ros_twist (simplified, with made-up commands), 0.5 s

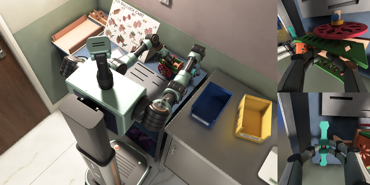R 667 -179 102, 2 1 -100, 2 100 1, 21, tips 0 -19 145, 12 19 145, -12 17 146. L 680 -17 110, 21 -59 -78, 25 80 -54, 12, tips 0 15 145, 12 -14 147, -12 -15 147. Base. Camera -358 -443 1367, 46 31 -83, 56 -83 0

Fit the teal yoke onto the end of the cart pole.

right_twist: {linear: {x: 0.001, y: 0.000, z: -0.010}, angular: {x: 0.00, y: 0.00, z: 0.00}}
right_gripper: {position: 0.006}
right_thumb: {thumb_x: 0.000, thumb_y: 0.000, thumb_z: 0.000}
right_index: {index_x: 0.000, index_y: 0.000, index_z: 0.000}
right_middle: {middle_x: 0.000, middle_y: 0.000, middle_z: 0.000}
left_twist: {linear: {x: 0.000, y: 0.001, z: 0.000}, angular: {x: 0.00, y: 0.00, z: 0.00}}
left_gripper: {position: 0.023}
left_thumb: {thumb_x: 0.000, thumb_y: 0.004, thumb_z: 0.000}
left_index: {index_x: 0.000, index_y: 0.000, index_z: 0.000}
left_middle: {middle_x: 0.000, middle_y: 0.000, middle_z: 0.000}
cmd_vel: {linear: {x: 0.000, y: 0.000}, angular: {z: 0.000}}
